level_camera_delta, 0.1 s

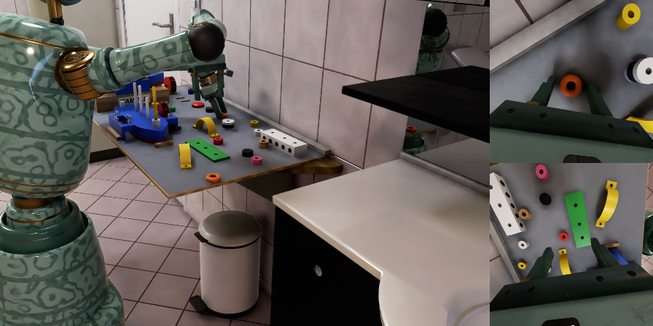R -104 387 1395, 8 99 -13, -83 0 -55, 72. L -80 541 1695, 37 93 -7, -20 1 -98, 59. Base. Camera 1331, 1 40 91, 100 -2 0

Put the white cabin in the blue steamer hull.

R555521494495498496500 L500500500 B500500500
